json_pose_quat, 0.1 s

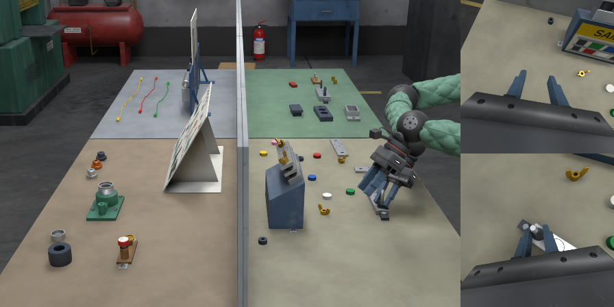R 775 395 916, 46 52 -72, 75 -66 0, 22. L 855 560 1036, 57 23 -79, 17 -97 -16, 44. Camera 1111 2035 1730, 7 -92 -38, -100 -7 -1
{"right": {"position": [0.775, 0.395, 0.916], "rotation": [0.152, -0.846, -0.381, -0.342], "gripper": 0.022}, "left": {"position": [0.855, 0.560, 1.036], "rotation": [0.102, -0.944, -0.054, -0.309], "gripper": 0.044}}

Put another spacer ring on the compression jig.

{"right": {"position": [0.774, 0.395, 0.916], "rotation": [0.154, -0.844, -0.384, -0.340], "gripper": 0.043}}
